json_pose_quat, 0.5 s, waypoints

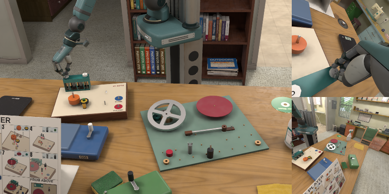R 595 168 136, 0 2 -100, 97 25 0, 0, tips 11 37 122, 27 56 127, 6 45 121. Base. Camera 680 1598 924, -26 -78 -57, -93 36 -6
{"arm": {"position": [0.595, 0.168, 0.136], "rotation": [0.007, -0.613, -0.790, -0.006], "gripper": 0.000, "thumb": [0.011, 0.037, 0.122], "index": [0.027, 0.056, 0.127], "middle": [0.006, 0.045, 0.121]}, "base": [0.000, 0.000, 0.000]}

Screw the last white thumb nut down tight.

{"arm": {"position": [0.594, 0.166, 0.130], "rotation": [0.065, -0.697, -0.711, -0.065], "thumb": [0.019, 0.069, 0.107], "index": [0.018, 0.031, 0.116], "middle": [0.004, 0.036, 0.117]}, "base": [0.000, 0.000, -0.001]}
